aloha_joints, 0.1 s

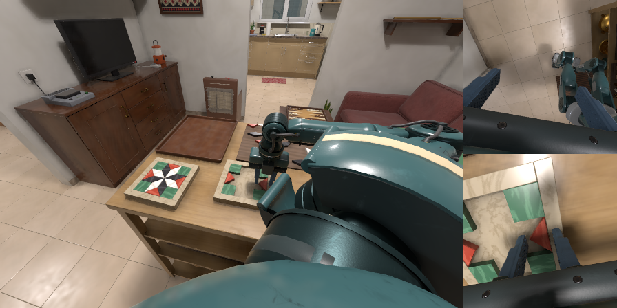R joints 110 113 -119 134 -103 87 85, 238 -421 36, 1 1 -100, -89 -46 -1, 37. L joints 24 121 11 108 132 -112 22, 262 402 379, 0 0 -100, 0 -100 0, 110. Torso joints 371. Base. Head -50 40. Camera 84 -65 469, 49 -59 -64, -77 -64 0
[0.412, 2.117, 0.186, 1.881, 2.299, -1.947, 0.388, 1.00, 1.917, 1.980, -2.078, 2.336, -1.794, 1.521, 1.492, 0.34, 0.371, 0.000, 0.000, 0.000, -0.874, 0.700]

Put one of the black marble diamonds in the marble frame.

[0.412, 2.117, 0.186, 1.881, 2.299, -1.947, 0.388, 1.00, 1.920, 1.977, -2.065, 2.339, -1.783, 1.532, 1.495, 0.39, 0.371, 0.000, 0.000, 0.000, -0.874, 0.700]
